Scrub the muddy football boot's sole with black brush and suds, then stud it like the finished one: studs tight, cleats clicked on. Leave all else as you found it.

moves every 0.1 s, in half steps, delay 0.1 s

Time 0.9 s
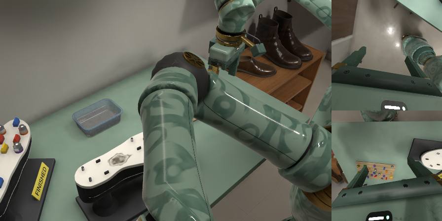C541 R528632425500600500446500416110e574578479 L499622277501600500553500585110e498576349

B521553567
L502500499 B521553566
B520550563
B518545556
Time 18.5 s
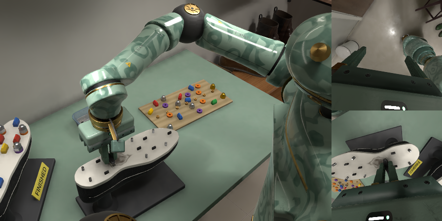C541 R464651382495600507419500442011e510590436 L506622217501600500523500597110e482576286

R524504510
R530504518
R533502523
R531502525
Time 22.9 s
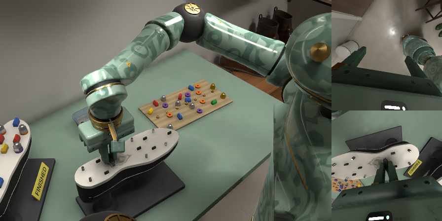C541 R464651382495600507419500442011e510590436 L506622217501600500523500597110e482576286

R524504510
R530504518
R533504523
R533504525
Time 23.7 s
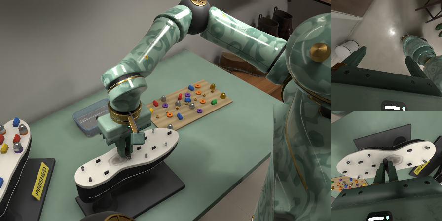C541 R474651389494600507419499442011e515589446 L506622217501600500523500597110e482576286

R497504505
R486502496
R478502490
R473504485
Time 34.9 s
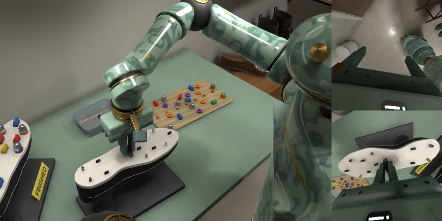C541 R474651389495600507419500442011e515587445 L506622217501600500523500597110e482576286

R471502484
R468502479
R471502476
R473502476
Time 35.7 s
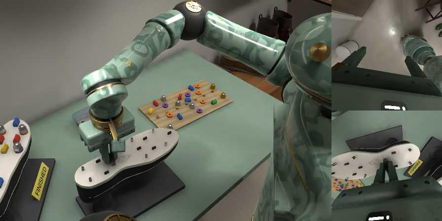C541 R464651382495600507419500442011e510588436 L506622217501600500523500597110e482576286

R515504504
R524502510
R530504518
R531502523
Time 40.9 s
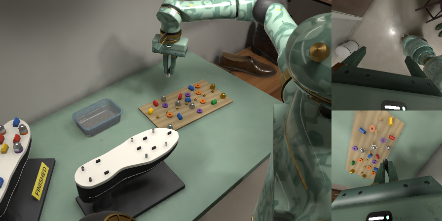C541 R504667499500600501404500529011e575605489 L506622218501600500523500597110e482576286

R533528604500524500500
R533528604499522502500
R530532601499522502500
R528538592502520501500
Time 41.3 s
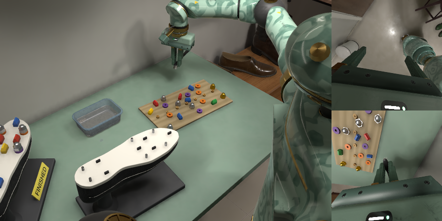C541 R512674521500600500411500545011e574607489 L506622218501600500523500597110e482576286

R518548567502514501500
R509558537502508501500
R502560515e476516496
R499556502500502500500
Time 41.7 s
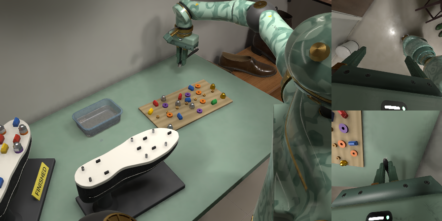C541 R516684533501600500415501553011e568611488 L506622218501600500523500597110e482576286

R498538499
R500522500
R501508498
R501502498
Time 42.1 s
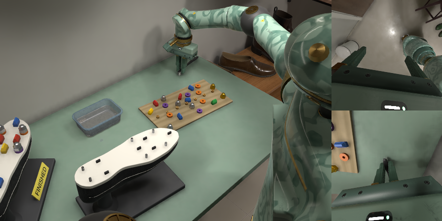C541 R516692533501600500415501553011e566613488 L506622218501600500523500597110e482576286

hold
hold
R500498500500500500515
hold
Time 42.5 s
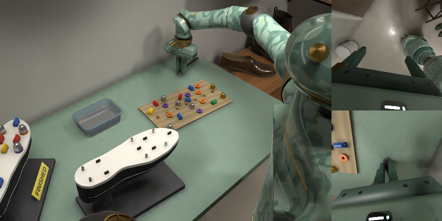C541 R516692533501600500415501553011e566613488 L506622218501600500523500597110e482576286

hold
hold
R501498498
R501486498
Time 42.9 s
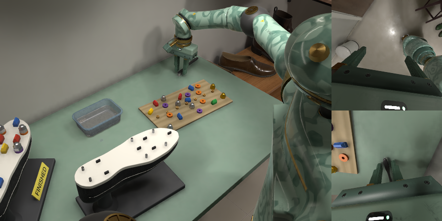C541 R516692533501600500415501553026e566613488 L506622218501600500523500597110e482576286

R503474497500502500500
R511468474499510502500
R524472448500520500500
R532482426500528500500
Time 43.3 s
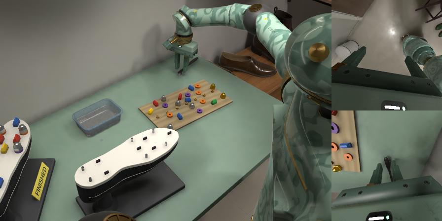C541 R517687530500600500418500557026e575610489 L506622218501600500523500597110e482576286

R536492416500532500505
R538498411498534499500
R538500411498536499500
R538500411498536499500
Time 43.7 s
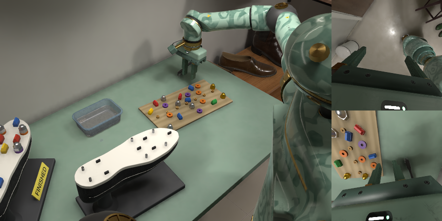C541 R524686512500600500434500575031e591612488 L506622218501600500523500597110e482576286

R538500411498534499500
R535500414498534499500
R533502422498530499500
R526504441498522499500
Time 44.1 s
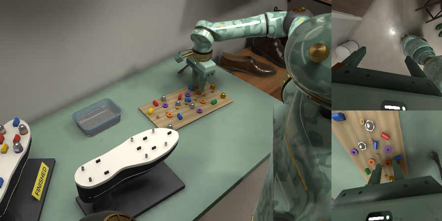C541 R531686494499600501454499589031e602614486 L506622217501600500523500597110e482576286

R516504463498514499500
R506502483499508498500
hold
R501500498
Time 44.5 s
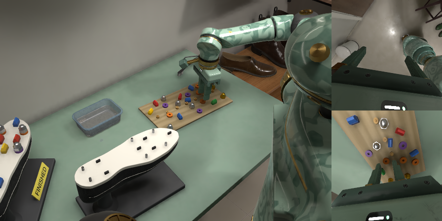C541 R534686487500600501463500593031e604615486 L506622218501600500523500597110e482576286

hold
R502502501
R502512501
R501522498
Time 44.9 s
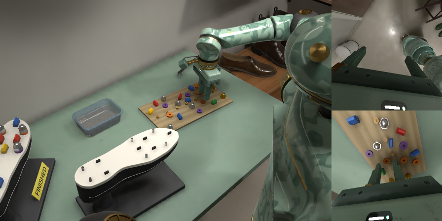C541 R534687487500600500463500593031e603615486 L506622217501600500523500597110e482576286

R501528498
R500528500
R500516500
R500506500
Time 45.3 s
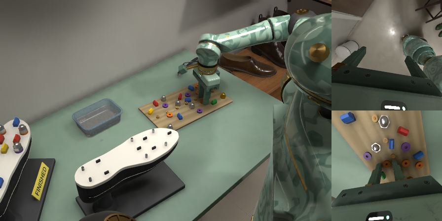C541 R534692487501600500463500593031e602614486 L506622218501600500523500597110e482576286

hold
R500498500499500502469
hold
R502498501500500500500
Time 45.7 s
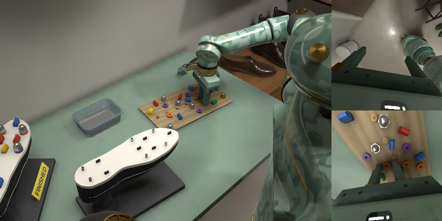C541 R534693487500600500463500593020e602614486 L506622218501600500523500597110e482576286

hold
R501500498
hold
hold
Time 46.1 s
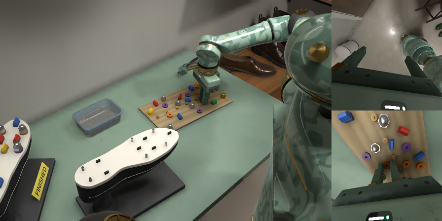C541 R534693487500600500463500593019e602614486 L506622218501600500523500597110e482576286

hold
R500484500e509506496
R499464498e509506496
R487446480500496500500e498502499
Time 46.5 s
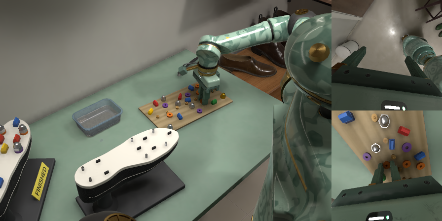C541 R534690487500600500463500593019e603615486 L506622218501600500523500597110e482576286

R472438458500490500500
R454442438500484500500
R445448426500482500500
R441452418500482500500
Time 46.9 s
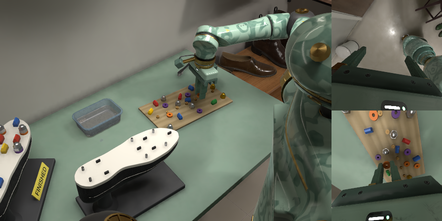C541 R526679477500600500455499589019e595612488 L506622217501600500523500597110e482576286

R441454416498482499500
R441454418498480499500
R441454418498480499500
R441452418500482500500e407460492
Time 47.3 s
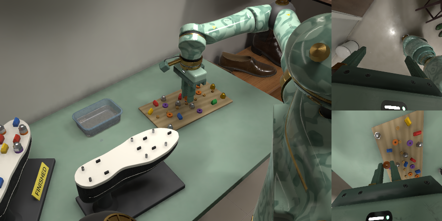C541 R513669460500600500443500582019e576606489 L506622218501600500523500597110e482576286

R443454419500482500500e409456485
R443454419499482502500
R441452418498480501500
R442454421498480499500
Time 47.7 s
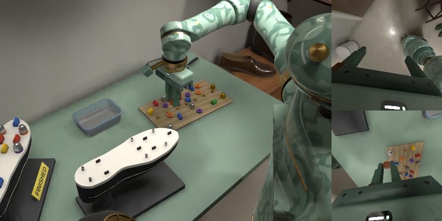C541 R501659443500600501433499574019e556597484 L506622217501600500523500597110e482576286

R441454418500482500500
R441454418499482502500
R441454418498482501500
R441464418498480501500
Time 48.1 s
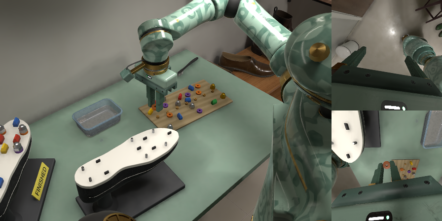C541 R488649426500600501423500564019e538590473 L506622217501600500523500597110e482576286

R437474415499480502500
R436486411500482500500
R436494411500482500500
R436500413499482502500
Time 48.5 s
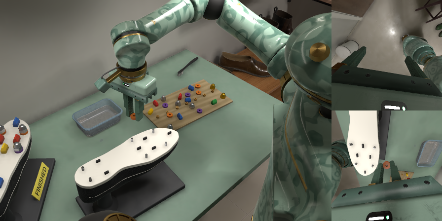C541 R474644408501600500415501553019e522587457 L506622217501600500523500597110e482576286

R436500413499480502500
R434500413499480502500
R434500413499482502500
R437506417499484502500
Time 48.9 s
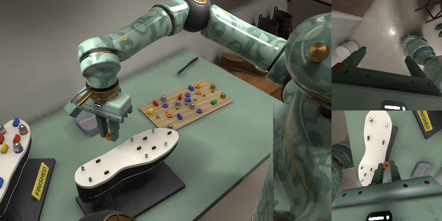C541 R460644389501600500408501540019e510588436 L506622217501600500523500597110e482576286

R444512428499484502500
R463520453499488504500
R481526478
R493520496
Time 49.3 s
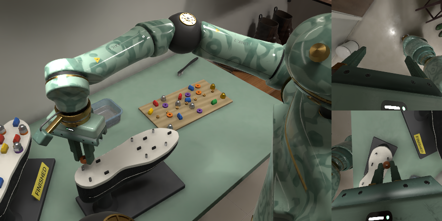C541 R450647376500600500405500531019e506591422 L506622217501600500523500597110e482576286

R498508501500500500500
hold
hold
hold
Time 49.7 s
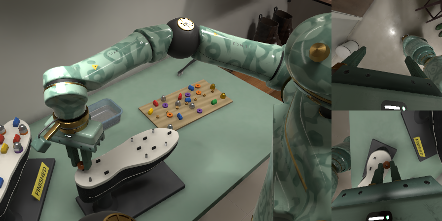C541 R450649376500600500405500531019e506592421 L506622217501600500523500597110e482576286

hold
R501498502
hold
hold
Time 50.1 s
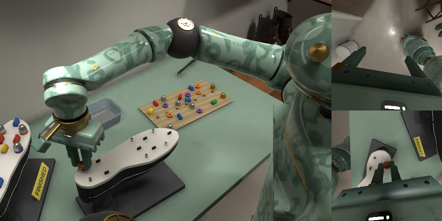C541 R450649376500600500405500531019e506592422 L506622217501600500523500597110e482576286

R502498501
hold
hold
R502500501
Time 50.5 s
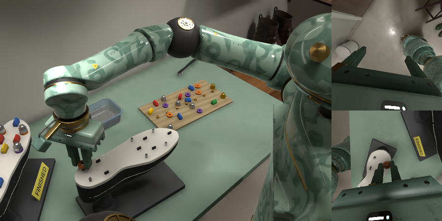C541 R450649376500600500405500531019e506592422 L506622217501600500523500597110e482576286

R500504500
R500508500
R502510501
R502510501
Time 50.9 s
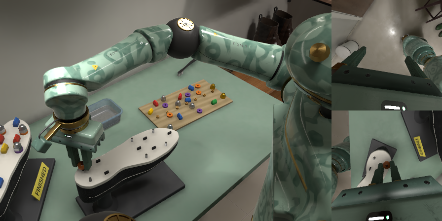C541 R450650376500600500405500531019e505593422 L506622217501600500523500597110e482576286

R502510501
R500510500
R500508500
R502506501
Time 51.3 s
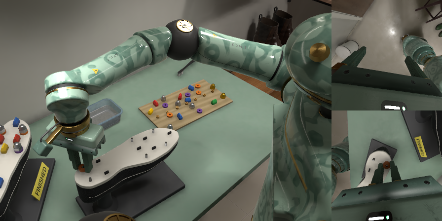C541 R450652376500600500405500531019e505594422 L506622217501600500523500597110e482576286

hold
hold
hold
R500498500500500500510
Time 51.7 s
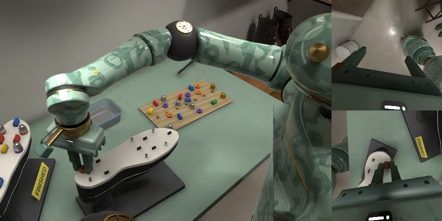C541 R450653376500600500405500531019e505594422 L506622217501600500523500597110e482576286

R500498500500500500507
hold
hold
R502490501
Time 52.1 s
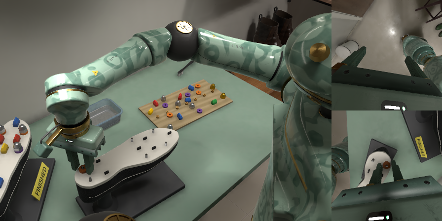C541 R450653376500600500405500531026e505594422 L506622217501600500523500597110e482576286

R502474501
R511462513
R525458538500504500500
R539466566500506500504
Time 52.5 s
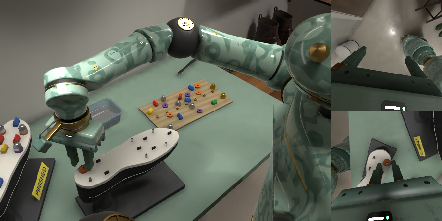C541 R451648378500600500405500531026e507590426 L506622217501600500523500597110e482576286

R550482587500508500500
R557494598500508500500
R561498601500510500500
R559502598501510498500
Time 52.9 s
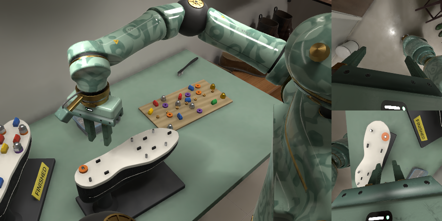C541 R462644396499600500407499537030e516587448 L506622217501600500523500597110e482576286

R558508596501508498500
R558518596501508498500
R557526598501510498500
R558532596501510498500
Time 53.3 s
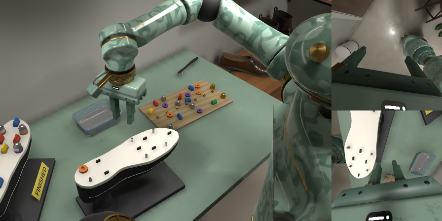C541 R474647416499600500409499543030e530589466 L506622217501600500523500597110e482576286

R556534593501508498500
R556534593501508498500
R556532593500510500500
R556534593502510501500
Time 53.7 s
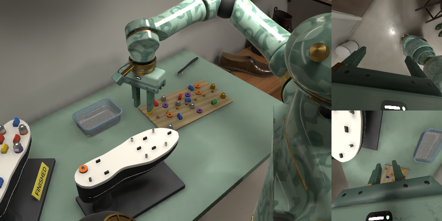C541 R486654435500600499412500548030e546594479 L506622217501600500523500597110e482576286

R556534593502508499500
R554532593501508498500
R554532593500510500500
R554532593502510501500
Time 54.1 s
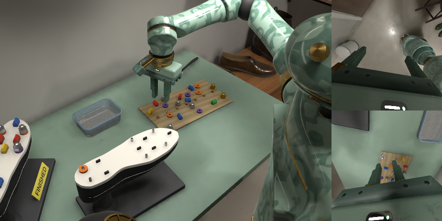C541 R497661455500600499416500554030e565600487 L506622217501600500523500597110e482576286

R554534593502508499500
R554534593501508498500
R554534593500508500500
R556532593502510501500
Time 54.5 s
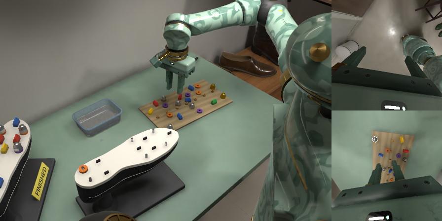C541 R509668474500600499419500559030e581607489 L506622217501600500523500597110e482576286

R556532593502510501500
R554532593502508499500
R554532593502508499500
R553534590500508500500
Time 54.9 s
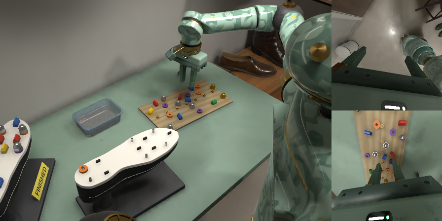C541 R521675494500600500423500564030e593612488 L506622217501600500523500597110e482576286

R549538583500508500500
R537538565502506501500
R521536537502504501500
R509528515
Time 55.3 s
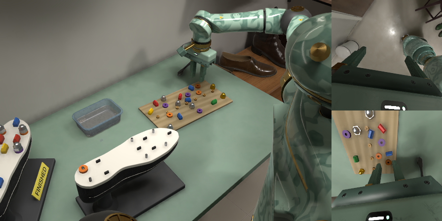C541 R530684509500600500427500568030e597613487 L506622218501600500523500597110e482576286

hold
R500502500
hold
hold
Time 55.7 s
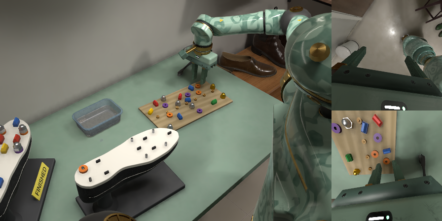C541 R531686510500600500427500568030e597613487 L506622218501600500523500597110e482576286

hold
hold
R499500498
hold
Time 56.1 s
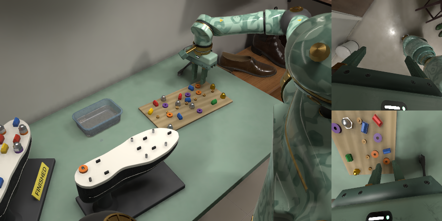C541 R531686510500600500427500568030e597613487 L506622218501600500523500597110e482576286

hold
R501498498
hold
R502500501
